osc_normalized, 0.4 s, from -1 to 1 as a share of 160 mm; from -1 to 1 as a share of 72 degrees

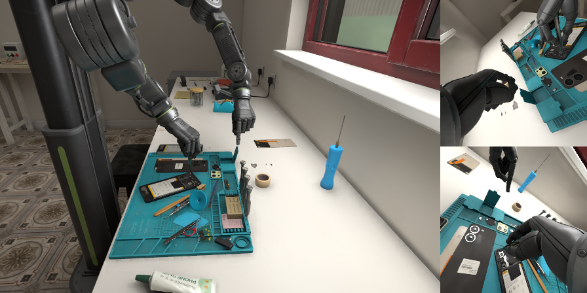R 278 -161 826, 0 6 -100, 95 -32 -2, 3, tips 12 31 104, 20 47 106, 5 48 105, -8 34 52, -18 34 47. L 434 -71 845, -6 0 -100, -13 99 1, 0, tips 28 -65 79, 24 -89 104, 5 -33 54, -8 -32 49, -18 -31 46. Base. Camera 324 -808 1180, 6 89 -45, 100 -6 2

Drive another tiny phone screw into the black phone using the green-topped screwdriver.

[-0.004, -0.005, 0.008, 0.000, 0.000, 0.000, 1.00, 0.000, 0.000, 0.000, 0.000, 0.000, 0.000, 0.000, 0.000, 0.000, 0.000, 0.000, 0.000, 0.000, 0.000, 0.000, 0.000, 0.000, 0.000, 0.000, 0.000, 0.000, 1.00, 0.000, 0.000, 0.000, 0.000, 0.000, 0.000, 0.000, 0.000, 0.000, 0.000, 0.000, 0.000, 0.000, 0.000, 0.000, 0.000, 0.000, 0.000]
